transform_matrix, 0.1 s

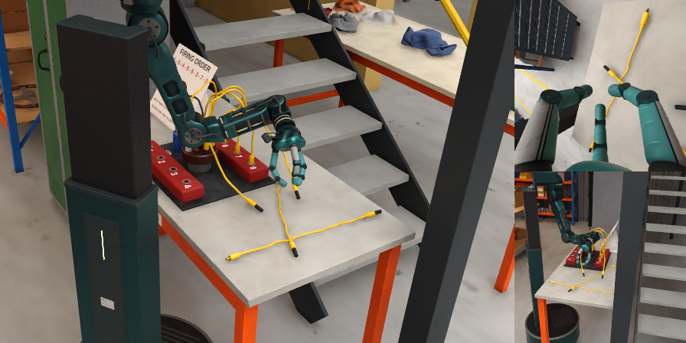R 153 -424 1044, -49 -37 -79, 60 51 -62, 30, tips 0 -23 152, 20 12 152, -20 12 152. Base. Camera -1319 -901 1952, 81 32 -50, 40 -91 6
matrix: -0.631 0.598 -0.494 0.153 0.775 0.513 -0.369 -0.424 0.032 -0.616 -0.787 1.044; gripper: 0.030; thumb: 0.000 -0.023 0.152; index: 0.020 0.012 0.152; middle: -0.020 0.012 0.152
base: 0.000 0.000 0.000

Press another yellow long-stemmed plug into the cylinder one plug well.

matrix: -0.604 0.613 -0.509 0.138 0.797 0.467 -0.383 -0.426 0.003 -0.637 -0.771 1.047; thumb: 0.000 -0.022 0.152; middle: -0.021 0.012 0.152
